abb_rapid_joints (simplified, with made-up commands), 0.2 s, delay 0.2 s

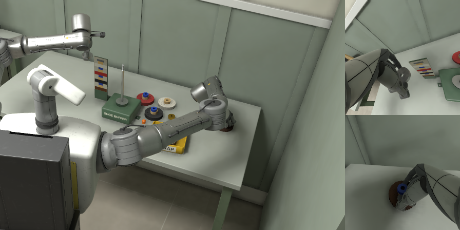R joints 67 68 -77 58 -127 84 -37, 682 -654 762, 38 -26 -89, -55 -83 0, 18, tips 16 27 122, 17 74 124, 7 47 80, -11 43 71. L joints 93 38 -64 98 63 -99 86, 703 28 1029, 0 0 -100, -98 -20 0, 27, tips 15 -20 122, 17 -77 124, 7 -49 68, -11 -47 60. Torso joints 559. Base. Camera -850 -347 1929, 80 -2 -60, 5 -99 10
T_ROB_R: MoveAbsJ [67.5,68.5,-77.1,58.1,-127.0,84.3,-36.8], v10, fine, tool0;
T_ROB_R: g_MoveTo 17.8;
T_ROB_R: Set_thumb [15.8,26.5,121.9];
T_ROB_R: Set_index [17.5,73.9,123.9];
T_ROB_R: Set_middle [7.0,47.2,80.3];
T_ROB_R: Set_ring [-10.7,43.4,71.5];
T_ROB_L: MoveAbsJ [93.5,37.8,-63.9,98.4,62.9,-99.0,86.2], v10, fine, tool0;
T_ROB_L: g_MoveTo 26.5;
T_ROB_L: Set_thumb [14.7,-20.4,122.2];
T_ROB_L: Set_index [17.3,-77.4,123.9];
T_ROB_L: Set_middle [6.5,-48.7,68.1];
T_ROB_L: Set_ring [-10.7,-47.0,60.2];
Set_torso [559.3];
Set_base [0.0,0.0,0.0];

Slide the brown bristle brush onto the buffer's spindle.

T_ROB_R: MoveAbsJ [67.4,68.2,-77.1,57.8,-127.0,84.1,-36.8], v10, fine, tool0;
T_ROB_R: g_MoveTo 0.1;
T_ROB_R: Set_thumb [16.8,40.7,118.8];
T_ROB_R: Set_index [19.6,60.5,118.6];
T_ROB_R: Set_middle [7.0,47.3,75.4];
T_ROB_R: Set_ring [-10.7,43.5,67.1];
T_ROB_L: g_MoveTo 11.7;
T_ROB_L: Set_thumb [13.7,-31.4,120.2];
T_ROB_L: Set_index [18.7,-66.2,120.7];
T_ROB_L: Set_middle [6.5,-48.8,68.1];
T_ROB_L: Set_ring [-10.7,-47.1,60.2];
Set_base [0.1,-0.1,0.0];
